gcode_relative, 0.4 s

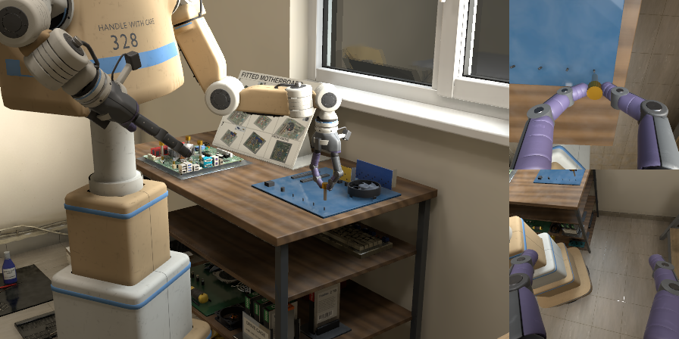R 325 -313 369, 19 74 -65, 93 -35 -12, 126, tips 0 -74 146, 0 74 147. L 402 376 81, 0 0 -100, 91 -42 0, 12, tips 0 15 145, 0 -13 146. Base. Camera 921 -1224 651, -39 87 -30, 91 41 -1

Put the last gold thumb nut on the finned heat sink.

T2 G91 G1 X-0.2 Y0.2 Z1.5 A0.0 B0.0 C0.0 S0.2
